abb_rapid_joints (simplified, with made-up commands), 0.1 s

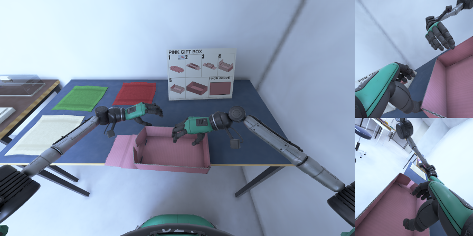R joints 30 41 -42 105 93 -59 -58, 402 -30 113, 1 35 -94, 3 94 35, 66, tips 15 7 124, 21 87 125, 4 87 125, -13 88 121, -28 90 109. L joints 37 38 -44 69 134 -55 -96, 536 108 92, 19 -64 -75, -21 72 -66, 66, tips 15 -6 124, 21 -87 125, 4 -87 125, -13 -87 122, -27 -90 109. Torso joints 302. Base. Head 0 44. Camera 111 0 576, 67 0 -74, 0 -100 0
T_ROB_R: MoveAbsJ [30.1,41.2,-42.4,105.0,93.4,-58.7,-57.7], v10, fine, tool0;
T_ROB_R: g_MoveTo 65.7;
T_ROB_R: Set_thumb [14.8,6.7,123.9];
T_ROB_R: Set_index [21.2,87.4,125.3];
T_ROB_R: Set_middle [3.9,87.3,125.2];
T_ROB_R: Set_ring [-12.7,87.6,121.4];
T_ROB_R: Set_little [-27.6,90.2,108.9];
T_ROB_L: MoveAbsJ [37.2,37.6,-43.6,68.8,133.6,-55.3,-96.0], v10, fine, tool0;
T_ROB_L: g_MoveTo 65.8;
T_ROB_L: Set_thumb [14.9,-6.4,123.9];
T_ROB_L: Set_index [20.6,-87.2,125.1];
T_ROB_L: Set_middle [4.1,-87.2,125.2];
T_ROB_L: Set_ring [-12.8,-87.4,121.6];
T_ROB_L: Set_little [-27.2,-89.9,108.9];
Set_torso [302.3];
Set_base [0.0,0.0,0.0];
Set_head [0.0,44.1];

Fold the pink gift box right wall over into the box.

T_ROB_R: MoveAbsJ [29.2,38.3,-42.9,102.7,93.7,-57.1,-60.1], v150, fine, tool0;
T_ROB_R: Set_thumb [14.9,6.7,123.9];
T_ROB_R: Set_index [21.1,87.6,125.3];
T_ROB_R: Set_middle [4.0,87.7,125.1];
T_ROB_R: Set_ring [-12.7,87.8,121.4];
T_ROB_R: Set_little [-27.5,89.3,109.8];
T_ROB_L: MoveAbsJ [35.5,39.0,-43.1,71.4,133.7,-54.5,-95.7], v150, fine, tool0;
T_ROB_L: g_MoveTo 66.3;
T_ROB_L: Set_thumb [15.1,-6.2,123.9];
T_ROB_L: Set_index [20.9,-87.5,125.1];
T_ROB_L: Set_middle [3.7,-87.1,125.0];
T_ROB_L: Set_ring [-12.9,-87.5,121.6];
T_ROB_L: Set_little [-27.2,-90.2,108.9];
Set_head [0.2,44.0];
